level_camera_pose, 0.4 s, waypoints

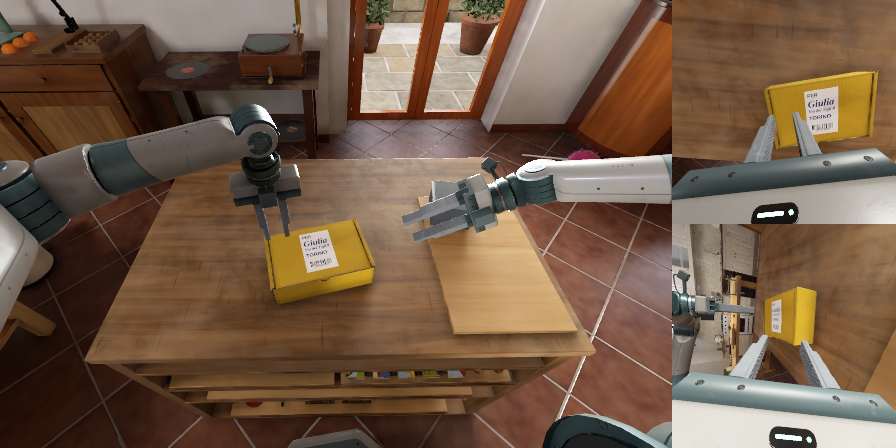R 175 524 443, -87 50 -4, 50 87 2, 60. L -137 539 446, 0 100 -1, 97 0 24, 33. Base. Head -9 49. Camera 688, 0 75 66, 100 0 0
R544631361413550496550587502060 L466635362500600499597500524033 B500500500 E500500

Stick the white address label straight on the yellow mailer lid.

L486647371501600498597500525033
